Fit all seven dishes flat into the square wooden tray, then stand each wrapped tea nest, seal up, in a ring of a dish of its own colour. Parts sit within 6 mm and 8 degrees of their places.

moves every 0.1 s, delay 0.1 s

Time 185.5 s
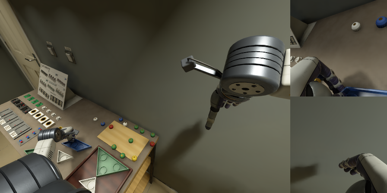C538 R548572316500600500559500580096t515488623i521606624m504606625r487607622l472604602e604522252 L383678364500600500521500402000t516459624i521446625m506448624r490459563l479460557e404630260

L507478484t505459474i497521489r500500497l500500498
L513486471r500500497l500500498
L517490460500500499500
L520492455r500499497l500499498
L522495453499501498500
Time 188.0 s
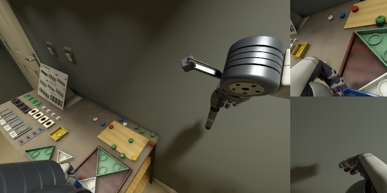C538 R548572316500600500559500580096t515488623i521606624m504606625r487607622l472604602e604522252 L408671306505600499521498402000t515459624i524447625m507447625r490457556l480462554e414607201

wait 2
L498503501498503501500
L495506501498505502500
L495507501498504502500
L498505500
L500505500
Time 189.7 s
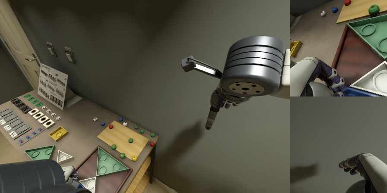C538 R548572316500600500559500580096t515488623i521606624m504606625r487607622l472604602e604522252 L408680306502600496516496401000t515459624i524447625m507447625r490457556l480462554e413610204

hold
L500501500t501477490i498510496m499510495l499500500
Lt499500500i500501500m500501500l500500501
L500499500t500502500i500498500m500498500l501500500
L500495500t500503500i500496500m500496500l501500500
L500487500t500508499i501491500m500491500r500501502l500500501
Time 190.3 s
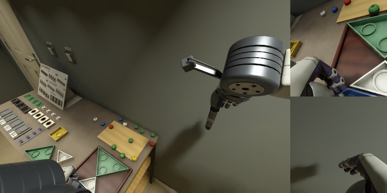C538 R548572316500600500559500580096t515488623i521606624m504606625r487607622l472604602e604522252 L408680306502600496516496401002t516462625i524445625m507446626r490457556l479462554e413610204

L499481502i500492500r500500504l500500503
L492482510500497500500t499505500i499497500m499496500r500501504
L483488520500494500500i499500500r500503504
L473491532501491501500r500502504l500500501
L466492539501488501500t500499500r500502503
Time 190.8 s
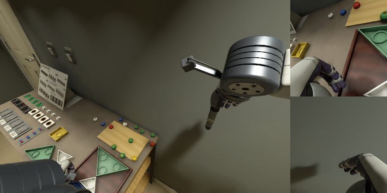C538 R548572316500600500559500580096t515488623i521606624m504606625r487607622l472604602e604522252 L403672311503600496521496402016t515469624i524438625m506438625r490460561l479462557e410610206

L463492543500487501500r500500502l500499501
L463494543500487500500r500500502
L464496542501487501500l501499501
L464497542501486501500r500500502l500500501
L464498542501486501500l500500501
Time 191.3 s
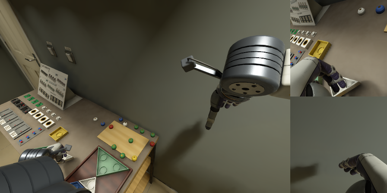C538 R548572316500600500559500580096t515488623i521606624m504606625r487607622l472604602e604522252 L386669332503600498543497410015t515468624i524438625m506438625r490460565l479461558e403620226

L464499542500487501500
L463500542500487502500
L464500543501487502500
L464501542501487501500
L464502542501487501500
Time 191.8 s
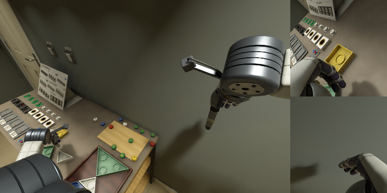C538 R548572316500600500559500580096t515488623i521606624m504606625r487607622l472604602e604522252 L367669354502600499563498422015t515468624i524438625m506438625r490460566l478461559e399626251

L464504542500486502500
L464507543500486502500
L464511543500487502500
L465514542501488502500
L470514535501489502500
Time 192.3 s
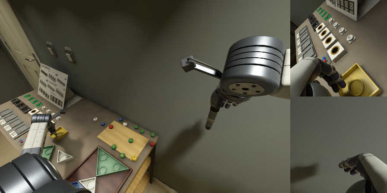C538 R548572316500600500559500580096t515488623i521606624m504606625r487607622l472604602e604522252 L349673375501600499579499439015t515468624i524438625m506438625r490460566l478461559e398622280

L477512526500492501500
L487508515500495501500
hold
hold
hold
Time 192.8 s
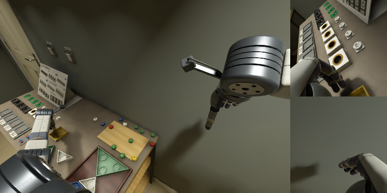C538 R548572316500600500559500580096t515488623i521606624m504606625r487607622l472604602e604522252 L341676385500600500585500447015t515468624i524438625m506438625r490460566l478461559e399614299

hold
hold
hold
L500501500
hold
hold
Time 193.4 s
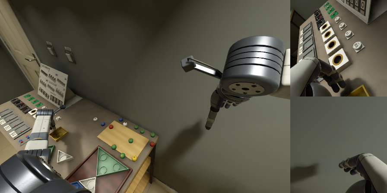C538 R548572316500600500559500580096t515488623i521606624m504606625r487607622l472604602e604522252 L341677385500600500585500447015t515468624i524438625m506438625r490460566l478461559e399615298

hold
L501506500
L501512500
L501516500
L500515500
L499510500
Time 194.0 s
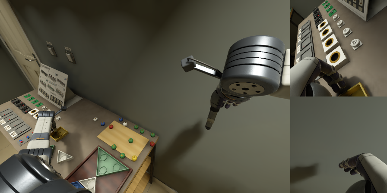C538 R548572316500600500559500580096t515488623i521606624m504606625r487607622l472604602e604522252 L341681385500600500585500447015t515468624i524438625m506438625r490460566l478461559e400614300

L500504500
hold
hold
hold
hold
Lt500496500i500504500m500505500
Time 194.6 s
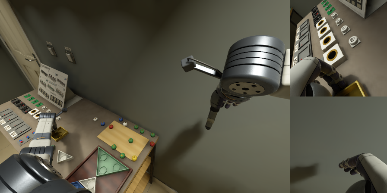C538 R548572316500600500559500580096t515488623i521606624m504606625r487607622l472604602e604522252 L341683385500600500585500447015t515468624i524438625m506438625r490460566l478461559e401614301

hold
Lt500496500i500504500m500505500
Lt500496500i500505500m500506500
Lt500496500m500505500
Lt500496500i500505500m500501499
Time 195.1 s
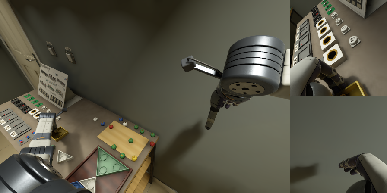C538 R548572316500600500559500580096t515488623i521606624m504606625r487607622l472604602e604522252 L341683385500600500585500447003t515462624i524444625m506445626r490460566l478461559e401614301

Lt500500499i500503500m500502499
Lt502484494i498507497m499509496r500499499l501499499
L500499500t504469484i496515493m499517491r500500497l501499498
L500493500t506459475i495520489m498521487l501500497
L500486500r500500497l501500497
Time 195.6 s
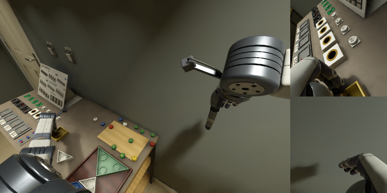C538 R548572316500600500559500580096t515488623i521606624m504606625r487607622l472604602e604522252 L341683385500600500585500447000t515460624i523447625m505448625r490460564l479461558e401614301

L500476500r500500497
L501470498500501500500r500500497l500500498
L511475493500507500500r500500497l500500498
L522486485500514500500e492513463
L535493476500520499500r500499497l500499498
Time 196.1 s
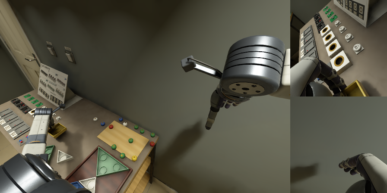C538 R548572316500600500559500580096t515488623i521606624m504606625r487607622l472604602e604522252 L344672383499600500581500442000t516459623i524447625m507448625r490460560l479461554e398616294

L542492471500525499500
L547493467499528499500
L547494468499528499500r499499499l500499499
L548496468499528499500
L548497468499529499500
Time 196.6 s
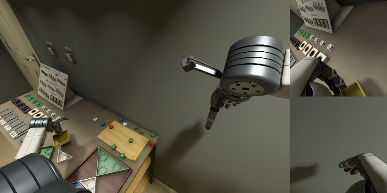C538 R548572316500600500559500580096t515488623i521606624m504606625r487607622l472604602e604522252 L365669368499600499549500413000t516459623i524447625m507448625r490459557l478459552e395623268

L548499468499529499500r500499499l500499499
L547499468500528498500
L548500468500528498500
L548500468499528499500
L548500468499528499500
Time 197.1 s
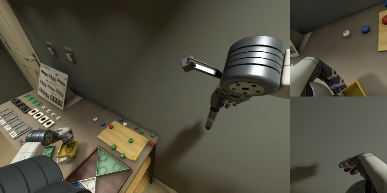C538 R548572316500600500559500580096t515488623i521606624m504606625r487607622l472604602e604522252 L389668352499600499503499400000t516459623i524447625m507448625r490458556l478458551e392619247

L548500468499529499500
L547501469499529499500
L547501469499528499500
L547501468499528499500
L548501468500528499500
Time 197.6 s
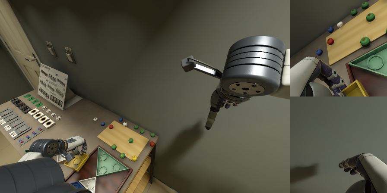C538 R548572316500600500559500580096t515488623i521606624m504606625r487607622l472604602e604522252 L413668335499600498455498411000t516459623i524447625m507448625r490458556l478458551e387610236

L548502468500528500500
L548502469499528500500
L548503469499528500500
L548504469499528499500
L547504468499528500500
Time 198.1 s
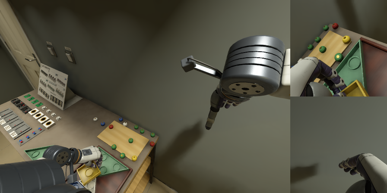C538 R548572316500600500559500580096t515488623i521606624m504606625r487607622l472604602e604522252 L437669319497600499419497442000t516459623i524447625m507448625r490458556l478458551e382604235

L545504469499528500500
L539504474500523500500
L530504481500517500500
L517502489500510500500
hold
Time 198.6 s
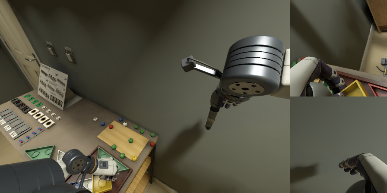C538 R548572316500600500559500580096t515488623i521606624m504606625r487607622l472604602e604522252 L456671306496600500403496478000t516459623i524447625m507448625r490458556l478458551e380604244

hold
L500500500
hold
Lt504461476i495520489r500499499l502503503
hold
Ll502503503
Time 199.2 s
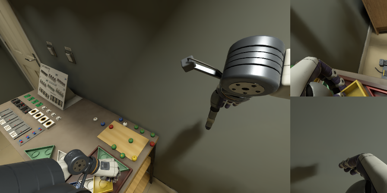C538 R548572316500600500559500580096t515488623i521606624m504606625r487607622l472604602e604522252 L456671305496600500402496479000t516459623i524447625m507448625r490458556l479460552e380604245

hold
Lt505461476
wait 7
L500499500
hold
hold
hold
L501504500501503497500e500500499
L503508500502506494500
L502508500502505494500
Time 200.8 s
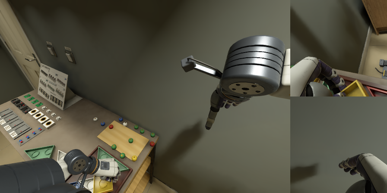C538 R548572316500600500559500580096t515488623i521606624m504606625r487607622l472604602e604522252 L456671305498600500402498480000t516459623i524447625m507448625r490457556l480462554e380604245

L501505500
L500504499
L500505500
L498506500
L497507500
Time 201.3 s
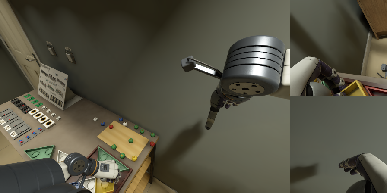C538 R548572316500600500559500580096t515488623i521606624m504606625r487607622l472604602e604522252 L457675305503600502401503485000t516459623i524447625m507448625r490457556l480462554e380604245

L497509499
L499510499
L500509500
L501507500
hold
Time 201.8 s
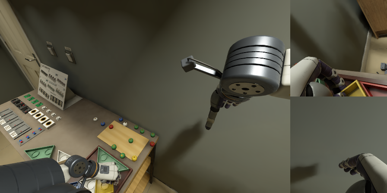C538 R548572316500600500559500580096t515488623i521606624m504606625r487607622l472604602e604522252 L456679305503600502401503485000t516459623i524447625m507448625r490457556l480462554e381605245

hold
hold
L500501500t503469484i496515492m498515491l500500501
Lt501489496i499505498m499505497l499500500
L500499500t500501500i501499500m500499500l501500500
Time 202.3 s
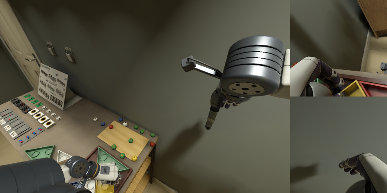C538 R548572316500600500559500580096t515488623i521606624m504606625r487607622l472604602e604522252 L456680305503600502401503485000t515459623i522447625m507448625r490457556l480462554e381606245

L500495500t500503500i503497500m500497500l501500500
L500486500t500505500i501496500m500495500
L498479501500499500500t500507500i501492500m500491500r500503503l500500502
L489480505500496500500i500495500m500493500r500502506
L477487511499491500500t500503500r500501505l500499504e495489490
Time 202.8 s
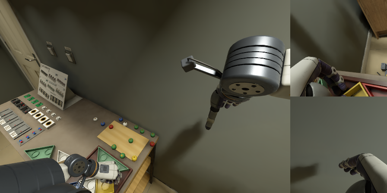C538 R548572316500600500559500580096t515488623i521606624m504606625r487607622l472604602e604522252 L456676305503600502401503484009t516465624i524442625m506442625r490458556l479462555e379604245

L465491517499487501500r500500503e496489485
L457491521499484501500r500500502l500499503e503495478
L453492523500482501500t499500501i500499501r500500502e515508471
L452495523500481501500r500500502e521517472
L453497522500482501500r500500502e523522480
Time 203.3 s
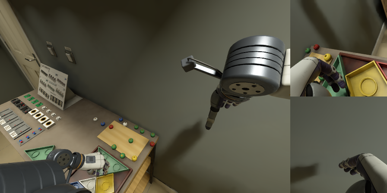C538 R548572316500600500559500580096t515488623i521606624m504606625r487607622l472604602e604522252 L439670314502600501407502462016t515469624i523438625m507438625r490459563l479461559e380601236

L452498523500482501500r500500502e516517490
L453500523499482500500r500500502e507509498
L453501523499482501500
L452501523500482501500
L453501522500482501500
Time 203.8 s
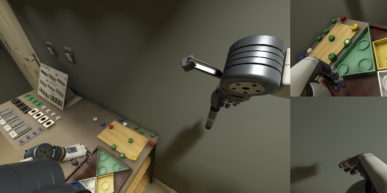C538 R548572316500600500559500580096t515488623i521606624m504606625r487607622l472604602e604522252 L415669326501600501424501435016t515468625i524438626m507438625r490459565l479461560e386607232

L453503523500482501500
L453506523499482501500
L453510523499482501500
L453513522500482501500
L461514519500485501500
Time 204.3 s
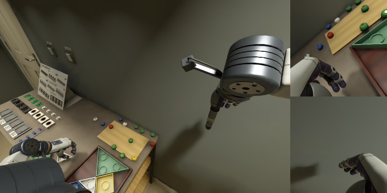C538 R548572316500600500559500580096t515488623i521606624m504606625r487607622l472604602e604522252 L391671337500600500448500415016t515468625i524438626m507438625r490459566l479461560e385609239

L471513514500489501500
L484508508500494501500
hold
hold
hold
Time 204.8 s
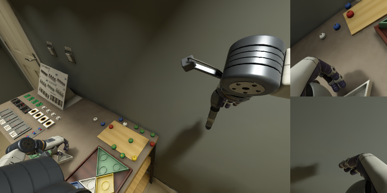C538 R548572316500600500559500580096t515488623i521606624m504606625r487607622l472604602e604522252 L378676343500600500463500407016t515468625i524438626m507438625r490459566l479461560e385611245

hold
L500506500
L500512500
L500516500
L500516500
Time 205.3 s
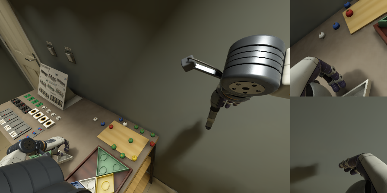C538 R548572316500600500559500580096t515488623i521606624m504606625r487607622l472604602e604522252 L378678343500600500463500407016t515468625i524438626m507438625r490459566l479461560e386612245

L500510500
L500504500
hold
L500500500
hold
Lt500494500i500506500m500505500
hold
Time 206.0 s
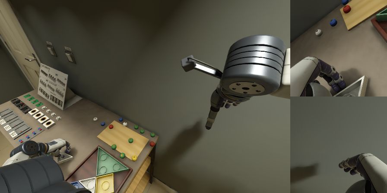C538 R548572316500600500559500580096t515488623i521606624m504606625r487607622l472604602e604522252 L378683343500600500463500407016t515468625i524438626m507438625r490459566l479461560e387614246

Lt500494499i500507499m500505500
Lt500494499i500507499m500505500
Lt500495500i500506500m500505500
Lt500501500i500501500m500505500
Lt501493497i499505498m499503498
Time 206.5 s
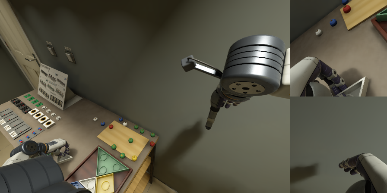C538 R548572316500600500559500580096t515488623i521606624m504606625r487607622l472604602e604522252 L378682344500600500463500407001t515461625i524446626m507445626r490459566l479461560e387614246

Lt503475489i497512494m499510494r500500498l500500498
Lt506461478i495519490m498516489r500500497
Lt507459474i494520489m498519488l501500497
Lt507459474i494521489r500500497
Lt507460475r500500497l501499497
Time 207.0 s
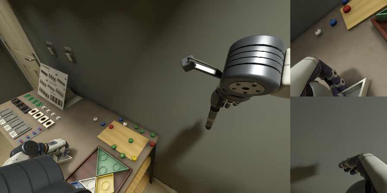C538 R548572316500600500559500580096t515488623i521606624m504606625r487607622l472604602e604522252 L378683343500600500463500407000t515459623i524448625m507447625r490459563l479461557e387614246

L500496500501500499500m498520488
L500490500502500499500r500500497l500500498
L500481499503500499500l500500498
L499472499504500499500r500499497l500500498
L506472497503504498500
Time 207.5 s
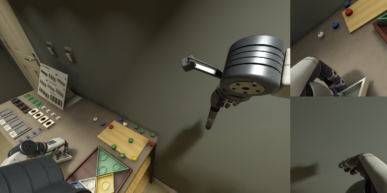C538 R548572316500600500559500580096t515488623i521606624m504606625r487607622l472604602e604522252 L379679343501600502463502407000t514459623i524448625m506447625r490460559l479460554e387613244

L519480492501511499500l500499498
L533488487500519499500r499499499
L545491483500526499500
L551492481501529499500
L554494479501531499500
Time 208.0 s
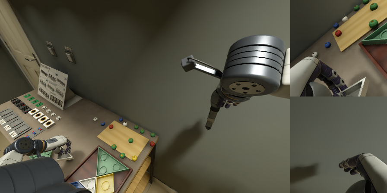C538 R548572316500600500559500580096t515488623i521606624m504606625r487607622l472604602e604522252 L390669339503600504442506418000t514459623i524448625m505447625r490458557l478459551e385610240

L554496479500531499500
L555498479500532499500
L554499479500531499500
L554500479500531499500
L554500480500531499500
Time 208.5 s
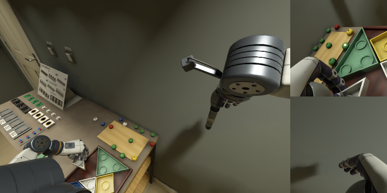C538 R548572316500600500559500580096t515488623i521606624m504606625r487607622l472604602e604522252 L417667328506600503409507460000t514459623i524448625m505447625r490458556l478459551e384608240

L554501480500531499500
L554501480499531499500
L554502479499531499500
L554503480500531499500
L555505479500531499500
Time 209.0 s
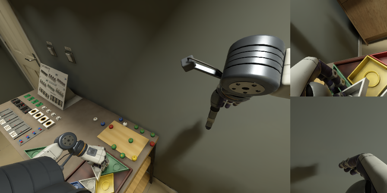C538 R548572316500600500559500580096t515488623i521606624m504606625r487607622l472604602e604522252 L444668317507600499401507512000t514459623i524448625m505447625r490458556l478459551e382609253

L549505482499528499500
L540505485499523499500
L526504491500515499500
L512502496500507499500
hold
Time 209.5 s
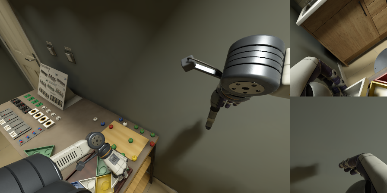C538 R548572316500600500559500580096t515488623i521606624m504606625r487607622l472604602e604522252 L466671308507600496416508553000t514459623i524448625m505447625r490458556l478459551e387614270

L500500499
hold
Lt507461476i494522488r500499499l502503503
hold
hold
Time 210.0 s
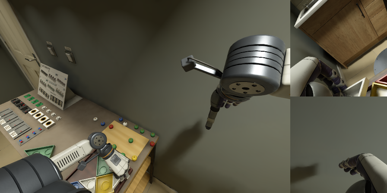C538 R548572316500600500559500580096t515488623i521606624m504606625r487607622l472604602e604522252 L467671308508600495416509554000t514459623i524448625m505447625r490458556l479460552e387615271

hold
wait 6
L502502499500497500500
L503505497500495499500
L503508497500496499500
L501510499
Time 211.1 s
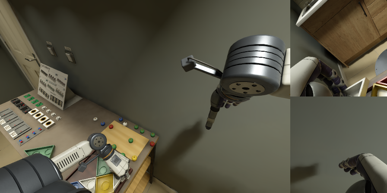C538 R548572316500600500559500580096t515488623i521606624m504606625r487607622l472604602e604522252 L467672308508600495415510551000t514459623i524448625m505447625r490457556l480462554e388615269

L498509501
L496508502
L496508502
L498510501
L501509500
